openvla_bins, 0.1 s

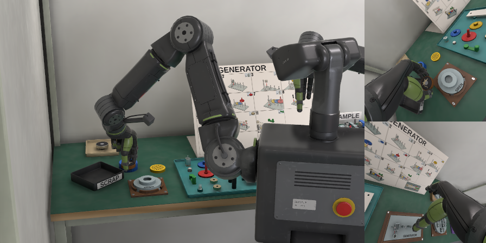R 352 -58 1821, 1 94 34, 17 -34 92, 96, tips 15 -12 123, 21 106 124, 4 106 125, -13 107 122, -28 104 102. L -156 120 1761, 1 94 34, -18 34 -93, 36, tips 15 -20 124, 24 -71 125, 6 -71 126, -9 -40 58, -21 -41 53. Base. Camera 1571, -1 -94 -34

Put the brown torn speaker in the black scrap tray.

128 128 128 128 128 128 255 128 128 128 128 128 128 128 128 128 128 128 128 128 128 128 110 127 134 128 128 128 56 128 128 128 128 128 128 128 128 128 127 127 127 128 128 128 128 128 128
